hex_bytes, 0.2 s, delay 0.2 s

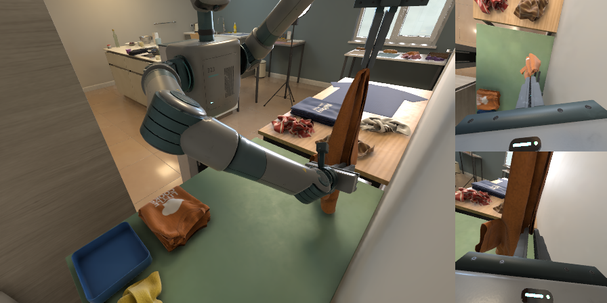R 366 438 517, 72 33 62, 69 -19 -70, 14. L 350 129 562, 4 99 9, 90 0 -44, 3. Base. Camera 699, -2 57 82, 100 4 0

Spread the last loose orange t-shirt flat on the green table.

8017FE807800800800F29800800800800800800FFF800800800
